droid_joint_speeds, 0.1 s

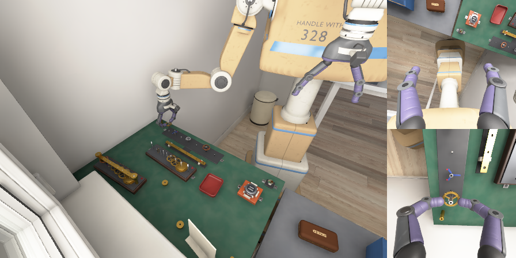R joints 10 10 75 86 -42 -101 -13, 187 -593 885, -1 0 -100, 94 -35 -1, 24, tips 0 -22 130, 0 19 130. L joints 118 -14 -93 91 -79 27 -73, 283 -29 1191, 0 0 -100, 0 -100 0, 126, tips 0 75 146, 0 -74 147. Torso joints 671. Base. Camera 822 -237 1448, -73 -25 -64, -31 95 -2

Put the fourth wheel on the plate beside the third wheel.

[0.19, -0.03, -0.24, 0.13, 0.08, -0.23, 0.14, 0.92, 0.000, 0.000, 0.000, 0.000, 0.000, 0.000, 0.00, 0.00, 0.00, -0.01, 0.00, 0.00, 0.00, 0.00, 0.000, 0.000, 0.000, 0.000, 0.000, 0.000, 0.000, 0.000, 0.000, 0.00]
